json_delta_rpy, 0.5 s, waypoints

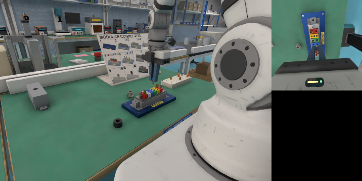R 423 -183 127, 0 0 -100, -100 -1 0, 11. Base. Camera 26 275 346, 67 -61 -42, -66 -75 4

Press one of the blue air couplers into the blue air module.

{"arm": {"position": {"x": -1.9, "y": 8.0, "z": -23.9}, "rotation": {"roll": 0.1, "pitch": 0.0, "yaw": 0.0}, "grip": 0.00}, "base": {"forward": -0.1, "left": 0.0, "turn_left": 0.0}}
